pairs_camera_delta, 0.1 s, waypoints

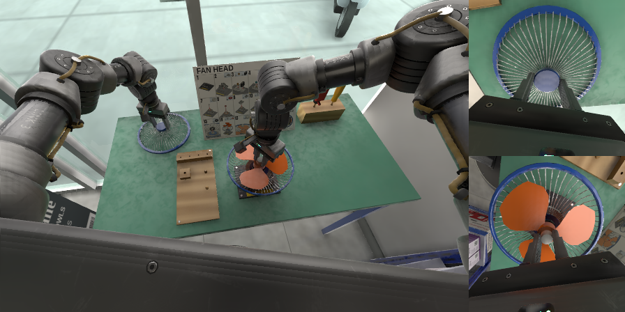R 86 12 632, 0 53 85, -69 -61 38, 23. L -323 -136 847, 0 53 85, -98 -16 10, 49. Camera 695, 0 -53 -85

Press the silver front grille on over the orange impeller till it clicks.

R: position x=+0 y=-2 z=-1 rotation rx=-0.4 ry=-0.1 rz=-0.3 grip=-22 | L: position x=+0 y=-1 z=+2 rotation rx=-0.1 ry=+0.1 rz=-0.1 grip=-10
